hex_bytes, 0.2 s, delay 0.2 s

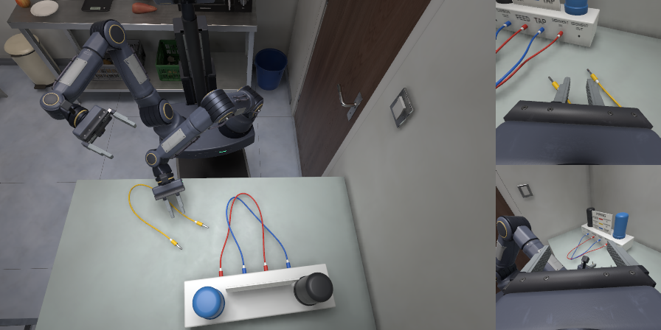R -364 741 476, 89 18 -41, -43 8 -90, 110. L -228 1039 340, 34 48 -81, -93 5 -37, 31. Base. Camera 1130, 3 88 47, 100 -4 0

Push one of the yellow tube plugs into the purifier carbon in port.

8017FE8038008008000008177A984A9787CE6FEB83800800800
